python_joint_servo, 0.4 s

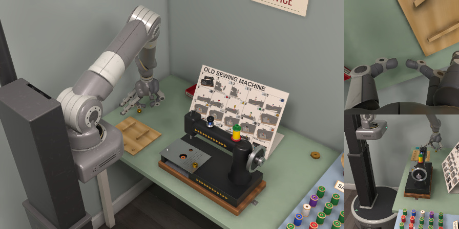R joints -8 65 25 89 -48 33 -100, 611 282 65, 7 10 -99, -82 57 0, 18, tips 0 -22 158, 30 125 157, 0 20 160, -30 122 159. Torso joints 863. Base. Camera -517 -943 1321, 57 54 -62, 67 -74 -2
arm.servo_j([-0.136, 1.127, 0.428, 1.552, -0.840, 0.572, -1.754])
arm.gripper.move(0.018)
arm.move_thumb(0.000, -0.022, 0.158)
arm.move_index(0.030, 0.125, 0.157)
arm.move_middle(0.000, 0.020, 0.160)
arm.move_ring(-0.030, 0.122, 0.159)
torso.move(0.863)
base.move(0.000, 0.000, 0.000)

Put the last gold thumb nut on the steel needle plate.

arm.servo_j([-0.309, 1.283, 0.412, 1.224, -0.866, 0.960, -1.943])
arm.gripper.move(0.025)
arm.move_thumb(0.000, -0.025, 0.158)
arm.move_index(0.030, 0.124, 0.156)
arm.move_middle(0.000, 0.023, 0.160)
arm.move_ring(-0.030, 0.126, 0.156)
